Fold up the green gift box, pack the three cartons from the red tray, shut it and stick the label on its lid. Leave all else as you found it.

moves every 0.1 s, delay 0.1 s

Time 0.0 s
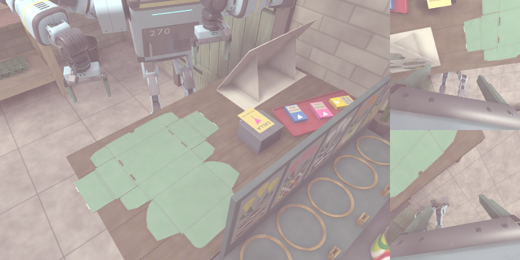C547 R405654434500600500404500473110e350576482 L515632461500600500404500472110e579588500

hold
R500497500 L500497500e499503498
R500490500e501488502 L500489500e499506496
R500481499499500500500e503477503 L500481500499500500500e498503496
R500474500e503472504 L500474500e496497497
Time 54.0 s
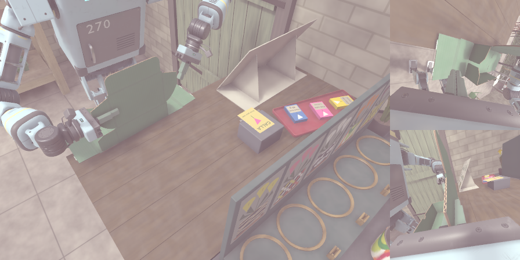C547 R434648412577501564564502423002e330646422 L485668483459578454440438449000e538599574

L513539523
L505546511e502511492
L497542500
L493530493
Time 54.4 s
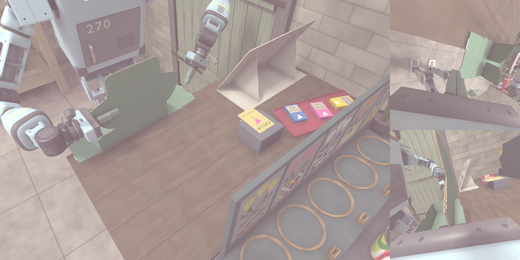C547 R434648412577501564564502423002e330646422 L491684494456576452442436451000e535600581

L486516488
L482505484
L486491488
L495479494
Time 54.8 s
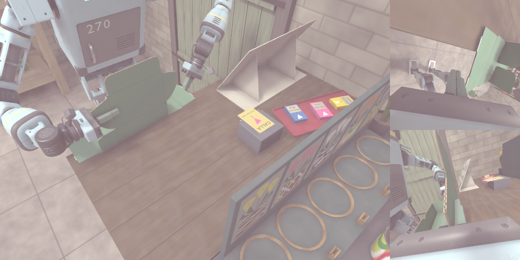C547 R434648412577501564564502423002e330646422 L486692490456576453441436451000e537607573

L499473497
L499470494
L497467489
L495463482e505489492
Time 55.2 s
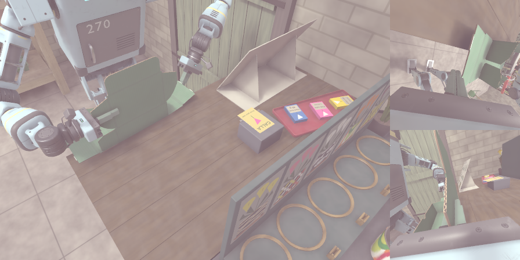C547 R434648412577501564564502423002e330646422 L484682487457577453441436450000e537604575

L491462477499500500500
L488464473499499499520
L488471473498497498500
L489479474496496497540
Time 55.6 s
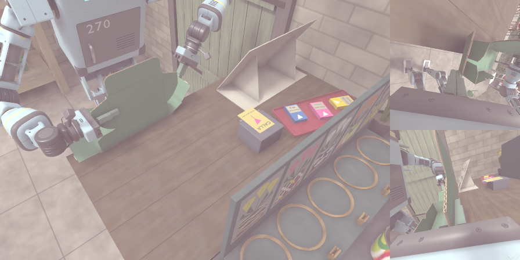C547 R434648411577501564564502423002e330646422 L480666479458577452441436451002e539600569

L489486475494494496500
L488492475493492494533
L486497475492491493500
L485501473491490492500e495528467
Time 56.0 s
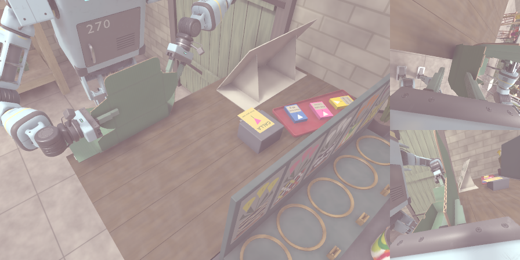C547 R434648411577501564564502423002e330646422 L475659468467575443441436450056e540605559

L484503474492490491500e492532462
L483503475494491490500e488533456
L483505479500494488500e486525448
L484507483507497486500
